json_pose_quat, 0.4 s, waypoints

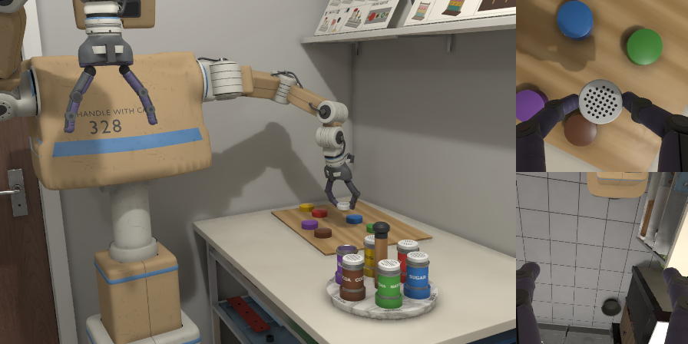R 394 -113 469, 0 0 -100, 0 100 0, 126, tips 0 -74 146, 0 74 147. L 38 670 104, -10 29 -95, 95 33 0, 41, tips 0 28 146, 0 -30 146. Base. Camera 1365 -340 568, -86 46 -21, 48 88 -4
{"right": {"position": [0.394, -0.113, 0.469], "rotation": [0.001, 0.000, -1.000, 0.001], "gripper": 0.126, "thumb": [0.000, -0.074, 0.146], "index": [0.000, 0.074, 0.147]}, "left": {"position": [0.038, 0.670, 0.104], "rotation": [0.125, -0.573, -0.805, -0.089], "gripper": 0.041, "thumb": [0.000, 0.028, 0.146], "index": [0.000, -0.030, 0.146]}, "base": [0.000, 0.000, 0.000]}

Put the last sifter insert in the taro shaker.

{"right": {"position": [0.394, -0.113, 0.468], "rotation": [0.000, 0.000, -1.000, 0.001]}, "left": {"position": [0.117, 0.612, 0.118], "rotation": [0.117, -0.604, -0.783, -0.090], "gripper": 0.026, "thumb": [0.000, 0.015, 0.143], "index": [0.000, -0.012, 0.141]}}
